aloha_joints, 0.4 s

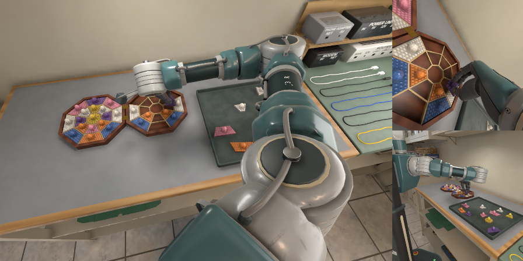R joints 68 64 -81 119 37 -96 76, 490 -307 856, -14 -27 -95, 88 -47 0, 8, tips 15 35 124, 24 58 125, 6 57 125, -10 43 56, -22 42 51. Torso joints 636. Base. Head -46 57. Camera 102 -54 1344, 37 -39 -84, -72 -69 0
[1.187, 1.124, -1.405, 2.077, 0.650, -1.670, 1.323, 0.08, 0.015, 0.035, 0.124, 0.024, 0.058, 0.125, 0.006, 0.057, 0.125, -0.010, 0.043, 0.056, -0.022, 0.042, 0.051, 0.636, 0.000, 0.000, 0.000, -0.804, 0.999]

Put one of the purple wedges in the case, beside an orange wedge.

[1.161, 1.104, -1.416, 2.057, 0.622, -1.653, 1.339, 0.00, 0.017, 0.050, 0.119, 0.022, 0.048, 0.122, 0.005, 0.050, 0.122, -0.010, 0.043, 0.056, -0.021, 0.041, 0.051, 0.636, 0.000, 0.000, 0.000, -0.803, 0.998]
